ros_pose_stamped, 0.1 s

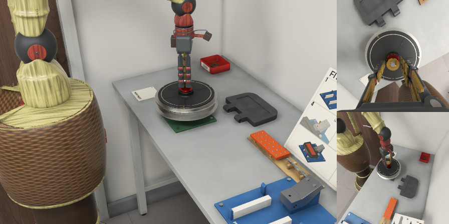R 519 44 165, 0 1 -100, -33 -94 0, 50. Base. Camera 192 -1284 874, 16 83 -53, 97 -22 -5
pose: {position: {x: 0.5192, y: 0.0437, z: 0.1650}, orientation: {x: -0.986, y: 0.169, z: 0.002, w: 0.003}}
gripper: {position: 0.0498}
base: {forward: 0.0000, left: 0.0000, turn_left: 0.000}

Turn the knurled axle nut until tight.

pose: {position: {x: 0.5198, y: 0.0438, z: 0.1645}, orientation: {x: -0.997, y: 0.073, z: 0.003, w: 0.002}}
gripper: {position: 0.0099}
base: {forward: 0.0001, left: 0.0002, turn_left: 0.000}
